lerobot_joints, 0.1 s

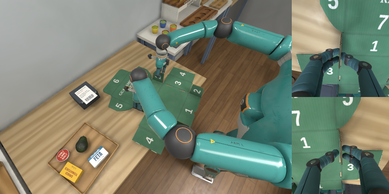R joints 105 38 -85 59 -82 83 -48, 614 -115 891, -1 -1 -100, 1 -100 1, 7, tips 0 -12 145, 12 12 146, -12 12 146. L joints 101 42 -78 63 -87 84 -47, 614 139 891, 1 -1 -100, 0 -100 1, 0, tips 0 7 145, 12 -7 146, -12 -7 146. Torso joints 443. Base. Camera 402 473 1564, 26 -49 -83, -89 -46 -1
{"right_j1.pos": 105.1, "right_j2.pos": 37.6, "right_j3.pos": -84.5, "right_j4.pos": 58.9, "right_j5.pos": -82.3, "right_j6.pos": 82.8, "right_j7.pos": -47.6, "right_grip.pos": 5, "right_thumb_x.pos": 0.0, "right_thumb_y.pos": -12.1, "right_thumb_z.pos": 144.9, "right_index_x.pos": 11.5, "right_index_y.pos": 11.9, "right_index_z.pos": 146.2, "right_middle_x.pos": -11.5, "right_middle_y.pos": 11.8, "right_middle_z.pos": 146.3, "left_j1.pos": 100.8, "left_j2.pos": 41.7, "left_j3.pos": -77.7, "left_j4.pos": 63.1, "left_j5.pos": -87.3, "left_j6.pos": 84.3, "left_j7.pos": -47.2, "left_grip.pos": 0, "left_thumb_x.pos": 0.0, "left_thumb_y.pos": 6.8, "left_thumb_z.pos": 144.6, "left_index_x.pos": 11.5, "left_index_y.pos": -7.3, "left_index_z.pos": 146.1, "left_middle_x.pos": -11.5, "left_middle_y.pos": -7.3, "left_middle_z.pos": 145.8, "t1.pos": 442.9, "forward.pos": 0.0, "left.pos": 0.0, "turn_left.pos": 0.0}

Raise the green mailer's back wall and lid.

{"right_j1.pos": 105.1, "right_j2.pos": 37.6, "right_j3.pos": -84.5, "right_j4.pos": 58.9, "right_j5.pos": -82.2, "right_j6.pos": 82.9, "right_j7.pos": -47.6, "right_grip.pos": 9, "right_thumb_x.pos": 0.0, "right_thumb_y.pos": -15.1, "right_thumb_z.pos": 144.9, "right_index_x.pos": 11.5, "right_index_y.pos": 13.1, "right_index_z.pos": 146.2, "right_middle_x.pos": -11.5, "right_middle_y.pos": 14.8, "right_middle_z.pos": 146.3, "left_j1.pos": 100.8, "left_j2.pos": 41.7, "left_j3.pos": -77.7, "left_j4.pos": 63.1, "left_j5.pos": -87.3, "left_j6.pos": 84.3, "left_j7.pos": -47.2, "left_grip.pos": 0, "left_thumb_x.pos": 0.0, "left_thumb_y.pos": -14.5, "left_thumb_z.pos": 132.2, "left_index_x.pos": 11.5, "left_index_y.pos": 9.5, "left_index_z.pos": 137.8, "left_middle_x.pos": -11.5, "left_middle_y.pos": 8.8, "left_middle_z.pos": 137.8, "t1.pos": 442.9, "forward.pos": 0.1, "left.pos": 0.1, "turn_left.pos": 0.0}
